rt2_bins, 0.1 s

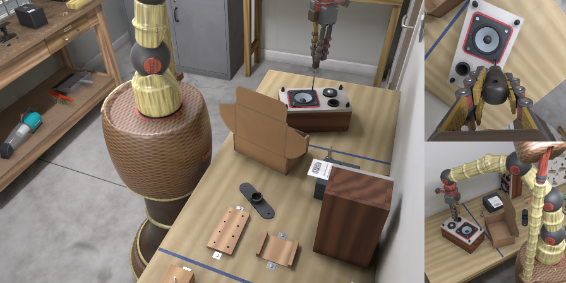R 497 344 271, 0 -1 -100, -72 69 -1, 29. Base. Camera 692 -876 935, -35 66 -66, 91 41 -7

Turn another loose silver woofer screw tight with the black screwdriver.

0 128 128 128 129 129 163 215 128 128 128
